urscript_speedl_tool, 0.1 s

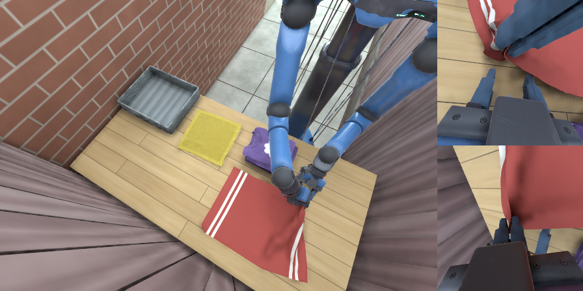R 324 860 130, 56 79 -26, -68 61 41, 8. L 333 924 160, -43 60 -68, -84 1 54, 50. Base. Camera 977, -3 91 41, 100 3 0

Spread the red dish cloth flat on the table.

speedl(in_tool([0.000, 0.000, 0.000, 0.00, 0.00, 0.00]), a=5) # right
rq_move(235) # right
speedl(in_tool([0.032, 0.009, 0.062, 0.07, 0.01, -0.04]), a=5) # left
rq_move(120) # left
set_base([0.000, 0.000, 0.00])
